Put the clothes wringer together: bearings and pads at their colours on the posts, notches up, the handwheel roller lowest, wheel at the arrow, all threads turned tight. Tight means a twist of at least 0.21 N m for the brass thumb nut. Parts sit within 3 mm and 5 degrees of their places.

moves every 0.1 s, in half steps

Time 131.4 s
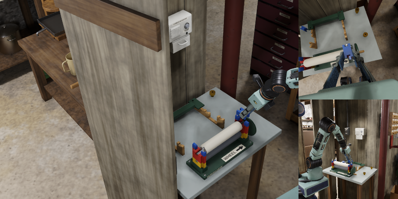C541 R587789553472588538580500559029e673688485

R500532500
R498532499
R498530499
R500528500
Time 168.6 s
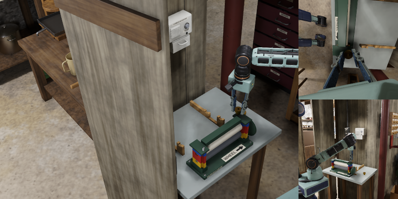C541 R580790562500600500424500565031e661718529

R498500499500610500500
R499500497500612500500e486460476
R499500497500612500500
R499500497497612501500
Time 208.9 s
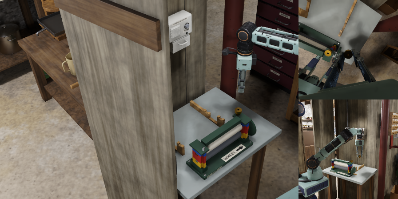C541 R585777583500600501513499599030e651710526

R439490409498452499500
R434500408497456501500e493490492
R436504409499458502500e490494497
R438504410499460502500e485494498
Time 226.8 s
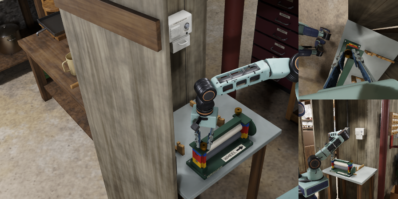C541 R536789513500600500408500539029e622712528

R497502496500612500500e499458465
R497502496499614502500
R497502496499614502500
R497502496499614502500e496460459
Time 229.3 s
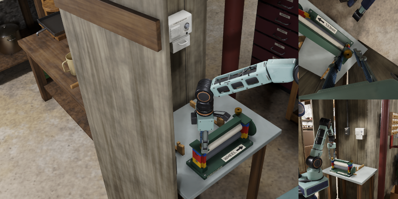C541 R536789513500600500499500400043e613685488

R500500500500452500500
R500500500500406500500
R501500503500390500500e509508525
R500500500500388500500
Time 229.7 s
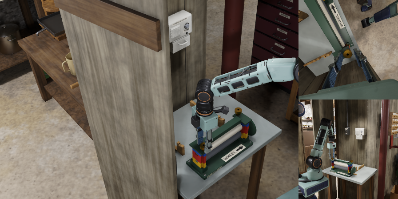C541 R536789513500600500552500415043e614686491

R500500500500390500500
R500500500500388500500e512512532
R500500500500388500500
R499500502500390500500
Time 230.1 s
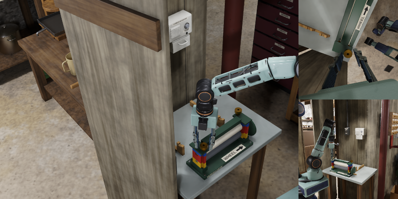C541 R536789513500600500599500483043e616688497

R500500500500390500500e511518538
R500502500500390500500
R500502500500388500500e512524544
R499500497500388500500
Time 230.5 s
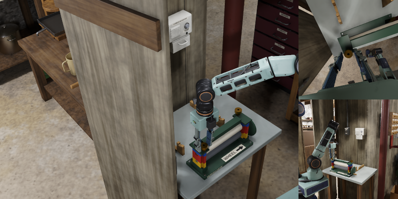C541 R536790513500600500578500562043e619692506

R500500500500388500500
R500500500500390500500e510532544
R500500500500390500500
R499500502500388500500e507540545
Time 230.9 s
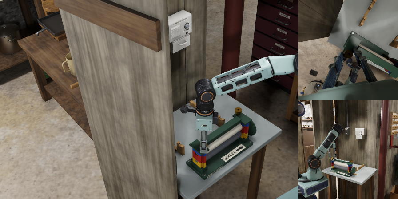C541 R536789513500600500505500600043e621699515

R500500500500390500500
R500502500500388500500e502542542
R500500500502388501500
R500500500502388501500e499544538
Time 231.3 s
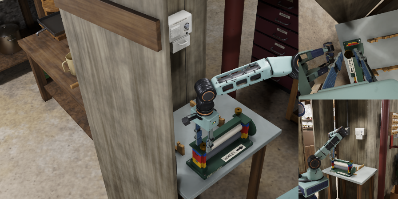C541 R536789513500600499436500577043e622708524

R499500497501390498500
R498502499501390498500e494546531
R498500499500390500500
R500500500500388500500e496544528
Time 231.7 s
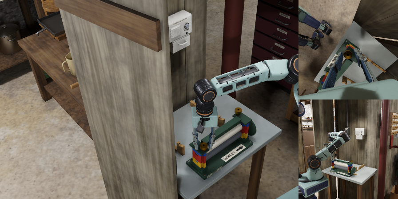C541 R536789513500600500400500493043e621718531

R500500500500388500500
R500502500500390500500e492542523
R500500500502390501500
R500500500502390501500e490540517
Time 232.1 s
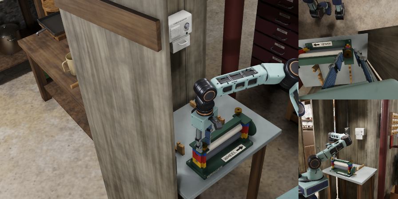C541 R536789513500600500439499420043e620727536

R500500500500390500500
R500502500500396500460e489536512
R500500500500436500460
R498500499500476500460
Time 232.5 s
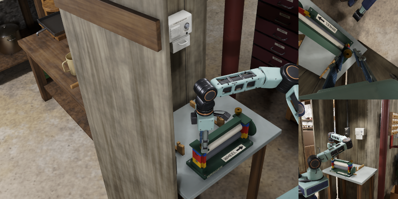C541 R536789513500600499504499400035e618734539

R500500500501496498464
hold
R501500498500502500500
hold
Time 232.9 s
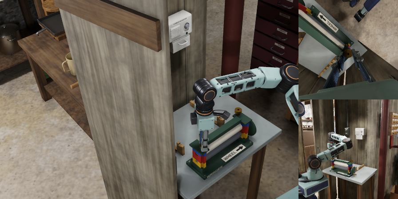C541 R536789513500600500506500400029e618734539

hold
R500500496500548500500
R500500496500596500500e509470489
R500500496500612500500
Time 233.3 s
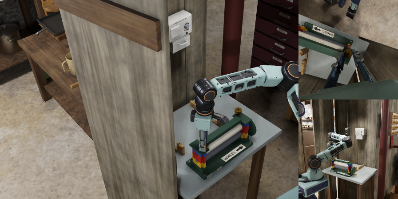C541 R536789513500600500461500408029e619731538

R500500496498612499500e509462484
R500500496498612499500
R500500496499612502500e508460482
R500500496499612502500
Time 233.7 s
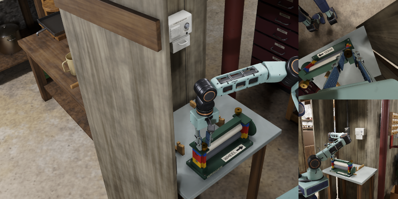C541 R536789513500600501406500467029e621722534

R500500496497614501500
R498502495497614501500e504458472
R498502495497612501500
R498502495497614501500e500460468
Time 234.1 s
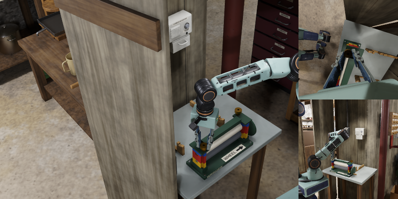C541 R536789513500600500412500548029e622712528

R498502495498614499500
R498502495498614499500e497458464
R497502496500616500500
R497502496499616502500e496460459
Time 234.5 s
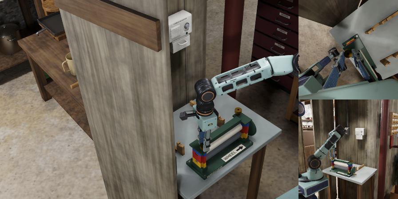C541 R536790513500600500469500595029e621703519

R497502496499614502500
R497502496499612502500
R497502498500612500500e491468458
R497502498500614500500
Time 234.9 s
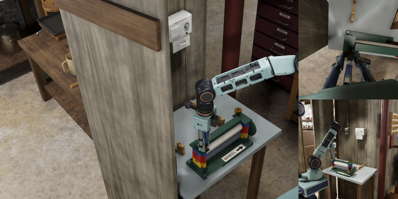C541 R536790513500600500559500581029e620695510

R498502499499614502500
R498502499500612500500e490478460
R498502499500612500500
R500502500500614500500
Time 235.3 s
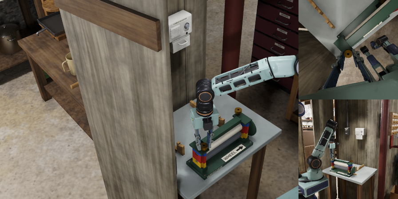C541 R536790513500600499600500508029e617690501

R500502500500614500500e489484466
R500502500500610500500
R500502500500610500500
R502502501500610500500e490490474
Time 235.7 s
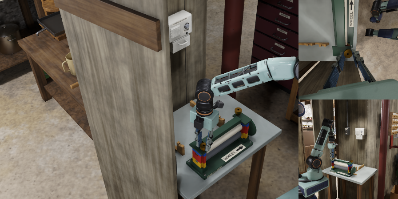C541 R535790513500600499572500430029e615687494

R503502499500610500500
R503502499501612498500
R503502499501604498514
R503502499501562498500e497498494
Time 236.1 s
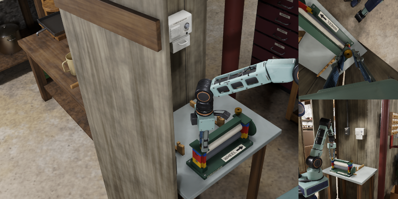C541 R536790513500600500503500400033e612685488

R501502498500524500500
R501500503500504500500
hold
hold
hold
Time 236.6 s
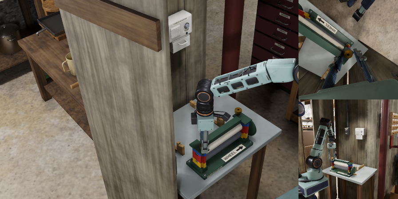C541 R536790513500600500498500400043e613685488

R500500500500454500500
R498500499500410500500
R500500500500396500500
R500500500500394500500e510508526
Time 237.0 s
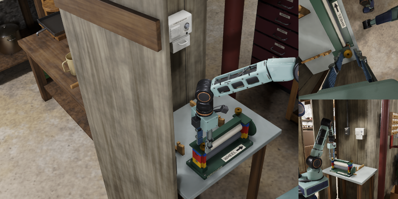C541 R536790513500600500558500418043e614686491

R500500500500394500500
R500500500500394500500
R501500498500396500500e511512529
R500500500500394500500
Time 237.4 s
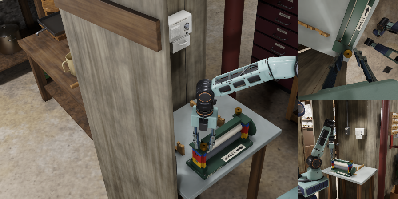C541 R536790513500600500599500485043e616688497

R499500502500394500500
R498500499500394500500e511520538
R500500500500394500500
R500500500500396500500
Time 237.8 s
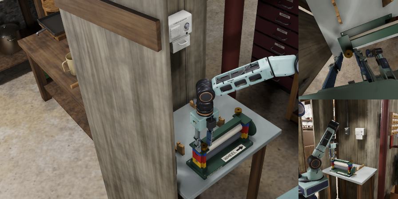C541 R536790513500600500578500562043e619692505

R500500500500394500500e511528543
R500500500500394500500
R500500500500394500500e508532543
R499500497500402500500
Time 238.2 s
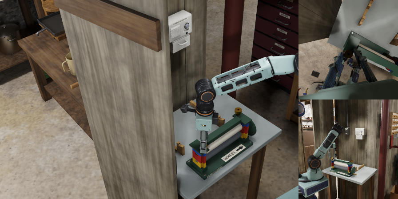C541 R536789513500600499510501599043e621698514

R500502500500440500500
R501500503500480500500
hold
R498500499500500500460
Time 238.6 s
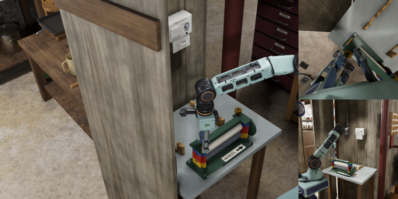C541 R536789513500600499492501600043e621700517

R499502497500500500460
R501500498500502500460
R500500500500502500467
hold
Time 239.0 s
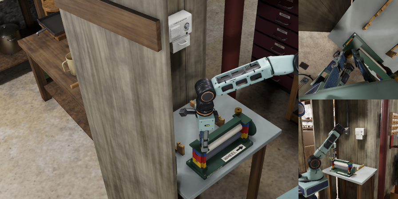C541 R536790513500600500493500600029e621700517

hold
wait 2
R501500498500540500500e497490489
R501500498500582500500
R501500498500598500500
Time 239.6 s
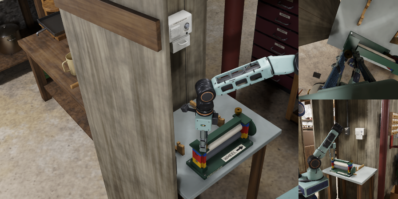C541 R536790513500600500532500595029e621698514

R502500497498596499500e491474463
R502500497498598499500
R502500497500598500500
R500500496500598500500e489482466
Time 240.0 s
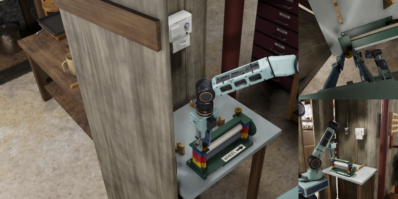C541 R536790513500600500587500549029e619692505

R500500496498598499500
R500500496498598499500
R500500496500598500500
R500500496500598500500e491488472
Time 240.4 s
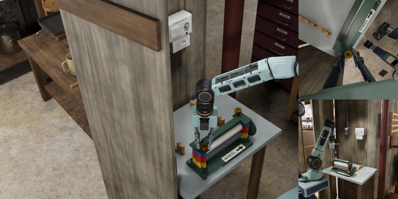C541 R536790513500600500597500477029e616688497

R500500496500598500500
R499500497500590500500
R499500497500580500500
R499500497500578500500
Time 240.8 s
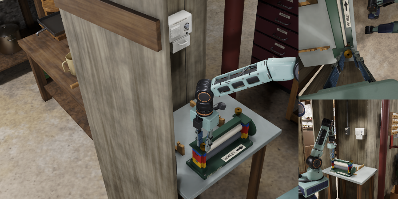C541 R536790513500600500564500423030e614686492

R499500497499578502500e496494486
R503500499500578500500
R503500499500574500500
R501500498500548500500
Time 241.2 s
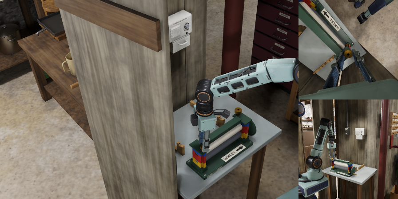C541 R536790513500600500519500402031e613685489

hold
hold
R501500498498500499515
hold
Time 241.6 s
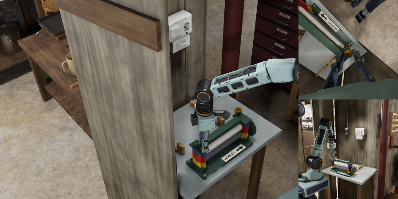C541 R536790513500600499511499401037e613685488

hold
hold
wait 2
R502496501
R503484499
